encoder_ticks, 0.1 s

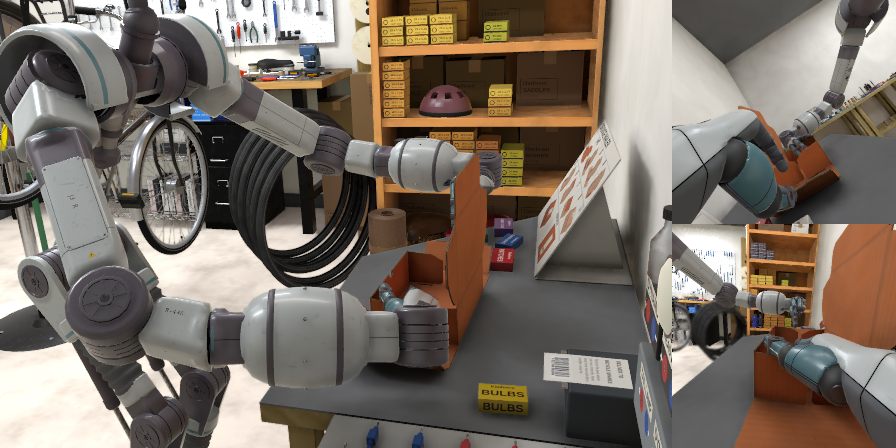R joints 67 35 -49 72 117 -81 -56, 670 -115 0, -47 41 -79, 21 91 35, 17, tips 88 108 107, 41 141 146, 8 150 154. L joints 58 45 -30 70 135 -86 -92, 698 294 79, 0 -72 -69, 1 69 -72, 11, tips 21 -36 153, 23 -81 155, 9 -54 93. Torso joints 459. Base. Camera 993 -1143 591, -36 87 -32, 93 37 -6
2813,2445,1496,2865,3384,1127,1411,17,88,108,107,41,141,146,8,150,154,2710,2564,1712,2840,3589,1070,1001,11,21,-36,153,23,-81,155,9,-54,93,459,0,0,2048

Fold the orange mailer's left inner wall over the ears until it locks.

2812,2435,1490,2839,3387,1116,1411,20,88,105,110,42,141,145,8,150,154,2716,2559,1707,2833,3584,1069,1003,11,21,-36,153,23,-81,155,9,-54,93,458,0,0,2048
